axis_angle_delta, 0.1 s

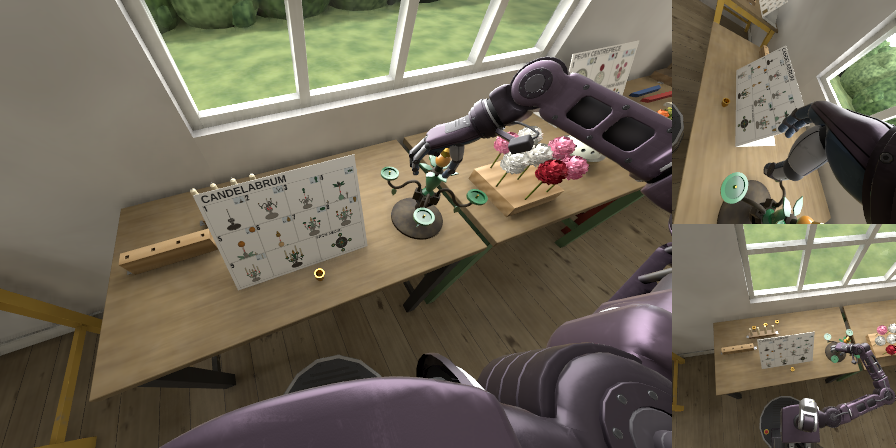R 454 -283 349, 0 0 -100, 46 89 0, 46, tips 12 10 104, 20 68 105, 6 69 105, -8 34 56, -18 33 50. Base. Camera 121 -17 697, 56 -11 -82, -19 -98 0

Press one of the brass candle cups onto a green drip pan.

position: -1.2 6.5 -3.6; rotation: 0.94 0.10 0.33 0.8; gripper: 4.6; thumb: 0.0 0.0 0.0; index: 0.0 0.0 0.0; middle: 0.0 0.0 0.0; ring: 0.0 0.0 0.0; little: 0.0 0.0 0.0
base: 0.0 0.0 0.0
